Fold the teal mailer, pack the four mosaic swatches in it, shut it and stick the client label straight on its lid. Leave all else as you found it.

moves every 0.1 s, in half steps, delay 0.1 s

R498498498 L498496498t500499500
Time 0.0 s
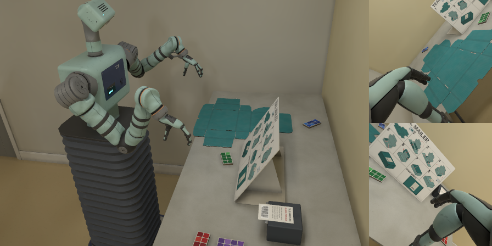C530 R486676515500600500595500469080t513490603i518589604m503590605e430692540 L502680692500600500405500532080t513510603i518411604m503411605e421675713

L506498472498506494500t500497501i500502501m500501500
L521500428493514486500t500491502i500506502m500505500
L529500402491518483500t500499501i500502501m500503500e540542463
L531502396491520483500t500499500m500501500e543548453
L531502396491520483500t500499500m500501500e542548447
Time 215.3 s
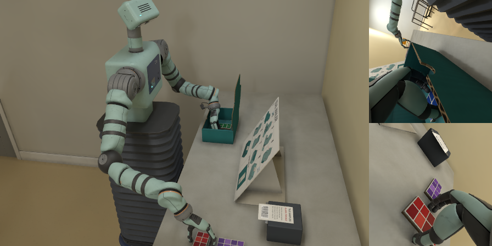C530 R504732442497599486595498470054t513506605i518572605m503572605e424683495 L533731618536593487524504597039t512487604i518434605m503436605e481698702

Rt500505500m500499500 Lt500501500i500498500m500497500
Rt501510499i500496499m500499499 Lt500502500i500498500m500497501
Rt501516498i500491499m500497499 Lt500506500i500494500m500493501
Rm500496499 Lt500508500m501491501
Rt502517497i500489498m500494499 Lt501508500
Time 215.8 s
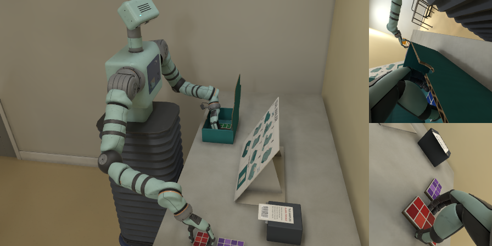C530 R504732442497599486595498470041t512512604i518565605m503566605e424683495 L533731618536593487524504597046t512489605i518430606m503432605e481698702

Ri500488498m500493499 L499498503t501507500m500497500
hold
Lt502503500m500501500
hold
Lt502500500
hold
Lt502499499
Lt502498499
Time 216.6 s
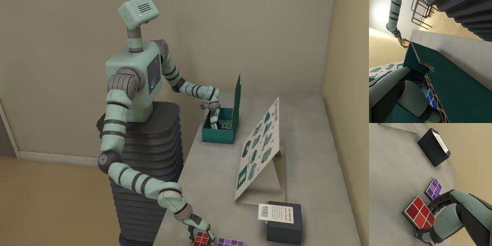C530 R504732442497599486595498470040t512512604i518565605m503565605e424683495 L533731618535593488524504597059t512498604i518426605m504426605e481698702

hold
Lt501498500
hold
Lt501498501
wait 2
R501466506 L499448503t500497500
R502436513500496500500 L501400506
R502430532500490500500 L501400515t499500500e542468522
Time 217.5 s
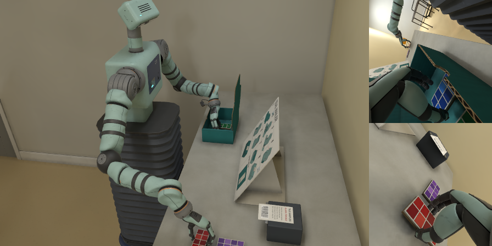C530 R504728442497599486596498471040t513512604i518565605m503565605e423683495 L533724618536593488524504597055t514494604i518426605m504426605e483697703

R504436556500486500500 L501420526e530470526
R506446583500480500500 L503446539
R509452607500474500500 L504466547
R509456617502470499500e478494504 L506478550
R511458621502468499500e486496502 L505482553
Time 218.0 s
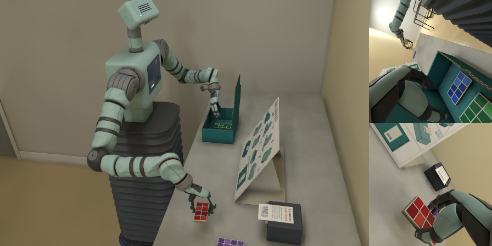C530 R506713463500599485599498489040t513512604i518565605m503565605e415678493 L534708627536593488524504597056t513495604i518426605m504426605e489688712

R512462623502468499500e494494496 L506484555500498500500
R513466625503466501500e504494494 L506486559499496503500t500501500
R515470624503464501500e516496492 L507488565499488507500
R519476624502464499500e527500492 L508488574501480511500i500499500m500499500
R520486626502462499500e539508494 L508492582501472517500t500501500
